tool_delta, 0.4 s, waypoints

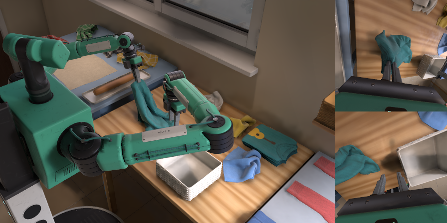R 26 921 1097, -1 100 -1, 50 0 -86, 32. L -152 909 1404, 25 93 -27, 63 -37 -68, 4. Base. Camera 1114, 0 62 78, 100 0 0

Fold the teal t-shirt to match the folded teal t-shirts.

R537445524501501536500 L496492497496500500496 B501500500
